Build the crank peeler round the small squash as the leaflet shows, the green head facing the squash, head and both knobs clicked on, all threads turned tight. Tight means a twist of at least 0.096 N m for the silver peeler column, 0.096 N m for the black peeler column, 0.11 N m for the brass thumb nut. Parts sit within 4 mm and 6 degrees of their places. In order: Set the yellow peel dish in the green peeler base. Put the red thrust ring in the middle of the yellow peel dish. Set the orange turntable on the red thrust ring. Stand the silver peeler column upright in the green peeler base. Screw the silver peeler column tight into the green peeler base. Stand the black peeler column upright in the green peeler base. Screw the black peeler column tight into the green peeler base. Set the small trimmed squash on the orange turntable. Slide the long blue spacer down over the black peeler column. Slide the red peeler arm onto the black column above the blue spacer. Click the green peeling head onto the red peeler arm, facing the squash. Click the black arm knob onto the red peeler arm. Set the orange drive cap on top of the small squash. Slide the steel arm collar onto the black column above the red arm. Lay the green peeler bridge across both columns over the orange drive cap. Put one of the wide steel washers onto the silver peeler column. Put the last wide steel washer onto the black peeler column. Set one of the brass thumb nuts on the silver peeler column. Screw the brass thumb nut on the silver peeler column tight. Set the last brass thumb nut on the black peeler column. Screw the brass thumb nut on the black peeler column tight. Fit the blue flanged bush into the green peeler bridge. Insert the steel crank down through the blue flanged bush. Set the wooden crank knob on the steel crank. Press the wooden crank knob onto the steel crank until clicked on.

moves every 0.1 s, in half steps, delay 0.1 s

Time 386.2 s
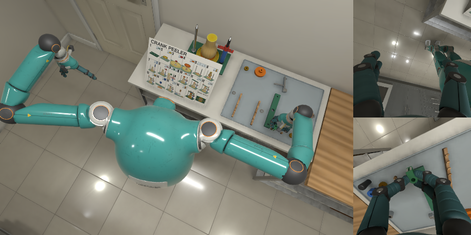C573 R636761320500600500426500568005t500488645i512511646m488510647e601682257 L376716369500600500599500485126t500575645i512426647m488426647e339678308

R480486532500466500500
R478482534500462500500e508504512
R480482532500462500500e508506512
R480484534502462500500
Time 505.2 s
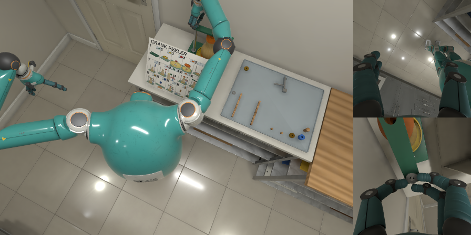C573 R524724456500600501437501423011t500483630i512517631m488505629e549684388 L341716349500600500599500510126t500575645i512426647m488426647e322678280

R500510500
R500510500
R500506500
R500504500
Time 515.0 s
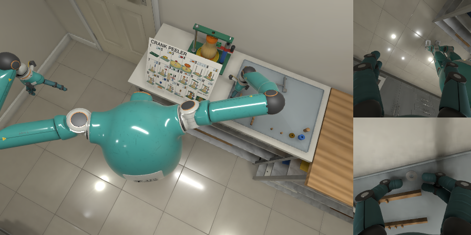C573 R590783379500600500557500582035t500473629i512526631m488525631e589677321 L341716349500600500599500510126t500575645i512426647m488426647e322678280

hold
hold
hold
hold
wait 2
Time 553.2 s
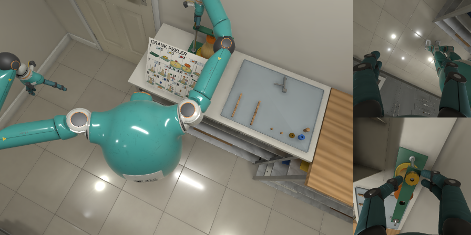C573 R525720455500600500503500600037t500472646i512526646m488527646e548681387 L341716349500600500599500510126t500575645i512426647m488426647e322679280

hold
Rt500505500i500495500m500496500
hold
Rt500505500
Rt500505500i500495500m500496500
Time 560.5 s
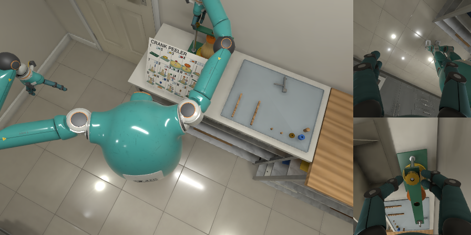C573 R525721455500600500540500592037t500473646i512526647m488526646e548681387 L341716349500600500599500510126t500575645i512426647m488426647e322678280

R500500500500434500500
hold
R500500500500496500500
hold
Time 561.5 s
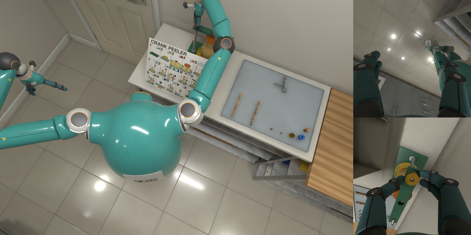C573 R525721455500600500501500600029t500477646i512522646m488523647e548682387 L341716349500600500599500510126t500575645i512426647m488426647e322678280

Rt500500499i500495500
Rt500499500i500495500m500495500
Rt500505499i500498499m500497499
Rt500512497i500495498m500494498
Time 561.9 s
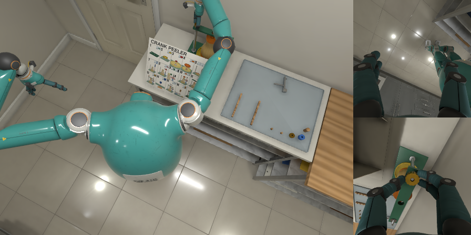C573 R525721455500600500501500600024t500477646i512518647m488519647e548682387 L341716349500600500599500510126t500575645i512426647m488426647e322678280

Rt500518494i500491496m500491496
R500500500500508500500t500517493i500490496m500489496
R500500502500546500500t500517493i500489496
R500500502500588500500t500516494m500488496
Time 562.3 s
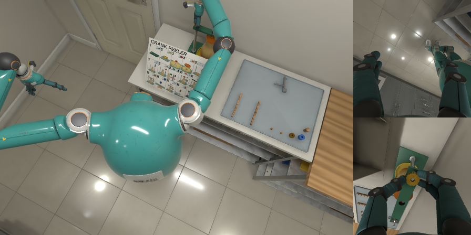C573 R525721455500600499508501600021t500480645i512518646m488518647e548682387 L341716349500600500599500510126t500575645i512426647m488426647e322678280

R500500502498608500500e496490498
R502500502498612500500
R502500500500610500500
R502500500500610500500
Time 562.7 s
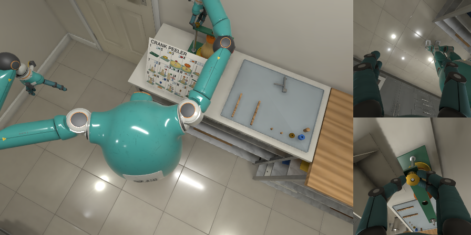C573 R525721455500600499576501565021t500480645i512518646m488518647e548681387 L341716349500600500599500510126t500575645i512426647m488426647e322678280

R502500500498612500500
R500500500498610500500
R500500500500612500500
R502500500500612500500
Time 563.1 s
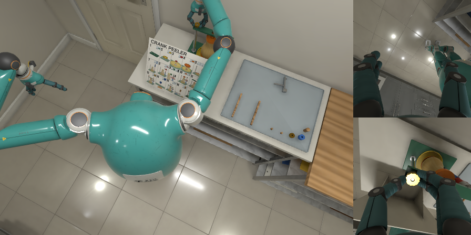C573 R525721455499600499599501488021t500480645i512518646m488518647e548680387 L341716349500600500599500510126t500575645i512426647m488426647e322678280

R500500498498612500500
R500500498498610500500
R500500498500610500500
R500500498500610500500
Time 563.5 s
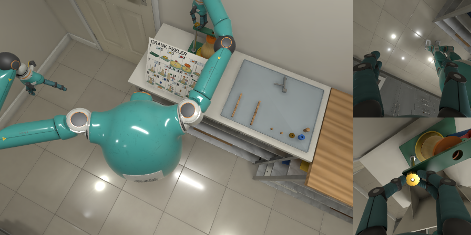C573 R525721456499600500549501413020t500480645i512518646m488518647e549680386 L341716349500600500599500510126t500575645i512426647m488426647e322678280

R500500498498612502500
R500500498498612502500
R498500498498610500500
R498500498498610500500
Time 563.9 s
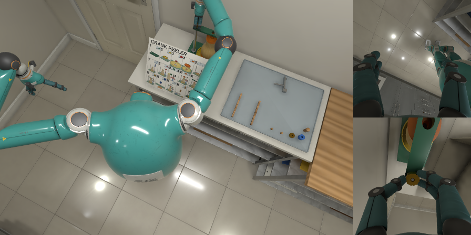C573 R525721455499600501478500403020t500480645i512518646m488518647e549679386 L341716349500600500599500510126t500575645i512426647m488426647e322678280

R498500498500610500500e500488496
R498500500500612500500
R498500500498612500500
R498500500498610500500
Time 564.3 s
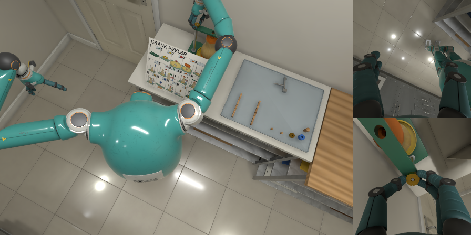C573 R525721455500600501413501451020t500480645i512518646m488518647e549677385 L341716349500600500599500510126t500575645i512426647m488426647e322678280

R498500500500610500500
R498500500500612500500
R498500500500612502500
R498500502498604502500
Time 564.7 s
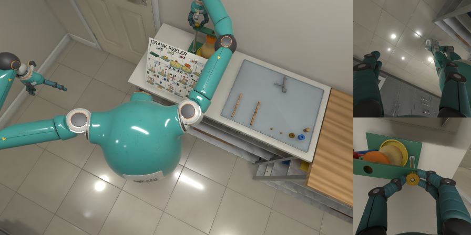C573 R525721455501600501405501531020t500480645i512518646m488518647e548677385 L341716349500600500599500510126t500575645i512426647m488426647e322678280

R498500502498564500500
R498500502500522500500
hold
hold
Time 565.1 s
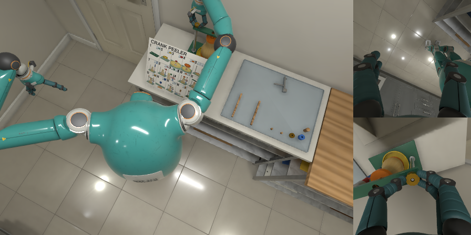C573 R525721455500600500424500565020t500480645i512518646m488518647e548676386 L341716349500600500599500510126t500575645i512426647m488426647e322678280

R498500502500500500500t500512496i500492498m500491497
Rt500504499i500497499m500497499
R498498502t500499500i500501500m500501500
R500498500502492500500t500498500i500502500m500502500
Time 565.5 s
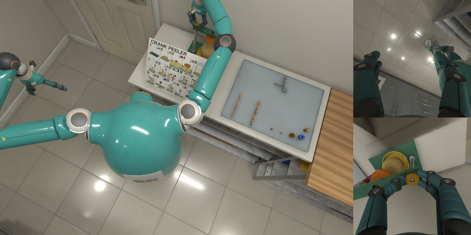C573 R525721455500600500425500566022t500479646i512518646m488518647e548676386 L341716349500600500599500510126t500575645i512426647m488426647e322678280

R500498500502452500500t500498500i500504500m500504500
R500498500500412500500t500497500i500505500m500505500
R500500500500394500500t500495499i500506500m500507500
R500502500502390500500t500495499i500505500m500505500
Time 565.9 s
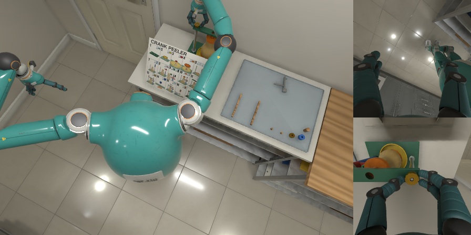C573 R525721455500600500404500527030t500476646i512522646m488522647e548677386 L341716349500600500599500510126t500575645i512426647m488426647e322678280

R502500500502388500500t500497500
R502500500502390500500
R500500500500390500500
R500500500500388498500t500501500
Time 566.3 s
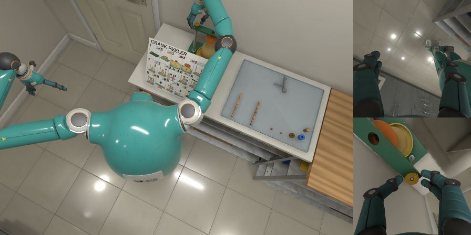C573 R525721455499600501421500438038t500472646i512526646m488526647e549678386 L341716349500600500599500510126t500575645i512426647m488426647e322678280

R500500500502390500500e502498500
R500500500502390500500
R500500500502390500500
R500500500502388500500
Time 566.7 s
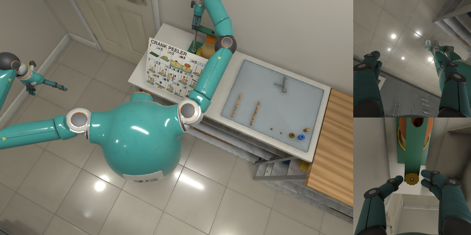C573 R525721455499600501482501402037t500472646i512526646m488527647e549678386 L341716349500600500599500510126t500575645i512426647m488426647e322678280

R500502500500388500500
R500500500500390500500
R500500500502390500500
R500500500502390500500
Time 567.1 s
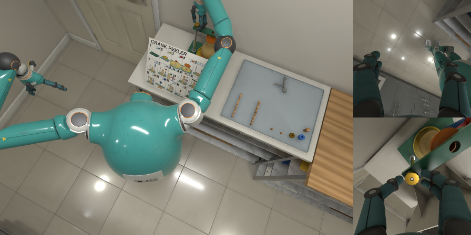C573 R525721455499600500569501428037t500472646i512526646m488527647e549680386 L341716349500600500599500510126t500575645i512426647m488426647e322678280

R500500500502390500500
R500500500502388500500
R500500500502388500500
R498500500500388500500
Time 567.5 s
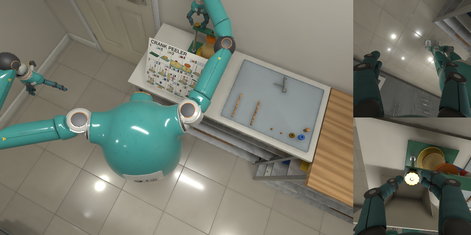C573 R525721455499600500600501492037t500472646i512526646m488527647e549681387 L341716349500600500599500510126t500575645i512426647m488426647e322678280

R500500500500390498500
R500500502502390500500
R500500500502390500500
R500500500502390500500e500496498
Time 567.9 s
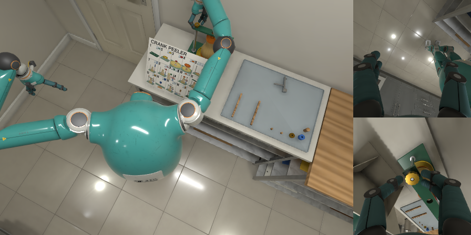C573 R525721455500600499573501568037t500472646i512526646m488527647e548681387 L341716349500600500599500510126t500575645i512426647m488426647e322678280

R500500500500390500500
R500498500500398500500
R500502500500436500500
R500500500500476500500
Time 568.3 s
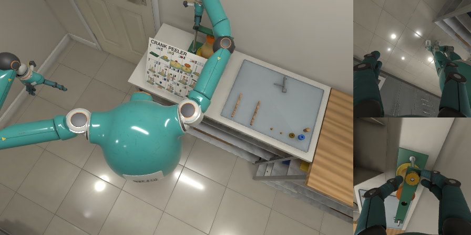C573 R525721455500600499503501600037t500472646i512526646m488527647e548681387 L341716349500600499599500510126t500575645i512426647m488426647e322678280

hold
R500500500
Rt500505500i500496500m500495500
Rt500506500
Ri500496500m500495500
